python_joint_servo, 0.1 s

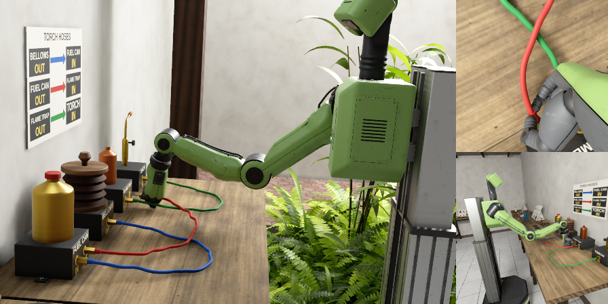R joints 43 7 66 -91 -125, 668 -293 28, 52 -60 -60, -19 61 -77, 1, tips 19 35 107, 18 56 108, 7 45 63, -10 43 55. Torso joints 667. Base. Camera 255 1409 558, 9 -97 -21, -99 -11 6
arm.servo_j([0.751, 0.129, 1.153, -1.591, -2.177])
arm.gripper.move(0.001)
arm.move_thumb(0.019, 0.035, 0.107)
arm.move_index(0.018, 0.056, 0.108)
arm.move_middle(0.007, 0.045, 0.063)
arm.move_ring(-0.010, 0.043, 0.055)
torso.move(0.667)
base.move(0.000, 0.000, 0.000)

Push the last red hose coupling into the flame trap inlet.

arm.servo_j([0.771, 0.126, 1.114, -1.573, -2.179])
arm.gripper.move(0.000)
arm.move_thumb(0.018, 0.042, 0.103)
arm.move_index(0.020, 0.049, 0.104)
arm.move_middle(0.007, 0.044, 0.063)
